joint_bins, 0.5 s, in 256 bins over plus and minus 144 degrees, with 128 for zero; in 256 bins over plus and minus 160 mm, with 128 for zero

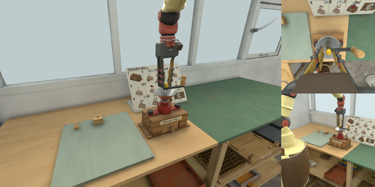R joints 31 24 25 78 0 53 -10, 587 -329 234, -1 0 -100, -35 -94 0, 33. Torso joints 342. Base. Camera 231 163 428, 68 -63 -38, -69 -73 -2

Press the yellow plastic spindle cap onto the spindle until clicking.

128 126 126 128 128 133 128 136 128 128 128 128
